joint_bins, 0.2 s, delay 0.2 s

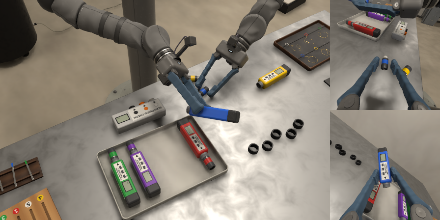R joints 65 8 -90 72 -5 -46 -123, 749 132 936, 88 42 -21, 43 -55 72, 34. L joints 80 57 -119 99 9 5 -118, 580 191 823, 50 -66 -55, -80 -60 0, 37. Camera 1248 -18 1566, -62 7 -78, 11 99 0

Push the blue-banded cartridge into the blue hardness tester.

128 128 128 128 128 128 128 1 133 129 124 131 129 127 130 1
